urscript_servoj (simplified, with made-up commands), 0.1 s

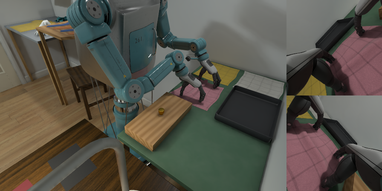R joints 34 0 -72 99 -10 -92 68, 385 76 18, 1 0 -100, 100 8 1, 86, tips 15 -4 124, 21 97 125, 4 97 125. L joints 0 32 -12 122 21 -66 15, 419 247 17, 2 -1 -100, -98 21 -2, 86, tips 15 4 125, 21 -97 125, 4 -97 126. Torso joints 291. Base. Camera 554 -647 552, -43 67 -60, 84 54 -1
right: servoj([0.5940, 0.0054, -1.2651, 1.7268, -0.1747, -1.6096, 1.1798])
right: rq_move(27)
right: set_thumb([0.015, -0.004, 0.124])
right: set_index([0.021, 0.097, 0.125])
right: set_middle([0.004, 0.097, 0.125])
left: servoj([0.0053, 0.5593, -0.2169, 2.1208, 0.3602, -1.1595, 0.2635])
left: rq_move(27)
left: set_thumb([0.015, 0.004, 0.125])
left: set_index([0.021, -0.097, 0.125])
left: set_middle([0.004, -0.097, 0.126])
set_torso([0.291])
set_base([0.000, 0.000, 0.0000])

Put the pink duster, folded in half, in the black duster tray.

right: servoj([0.5887, 0.0061, -1.2676, 1.7105, -0.1795, -1.5913, 1.1849])
right: rq_move(28)
right: set_thumb([0.015, -0.003, 0.124])
left: servoj([0.0020, 0.5556, -0.2209, 2.1039, 0.3558, -1.1405, 0.2586])
left: rq_move(28)
left: set_thumb([0.015, 0.003, 0.125])
left: set_index([0.021, -0.097, 0.126])
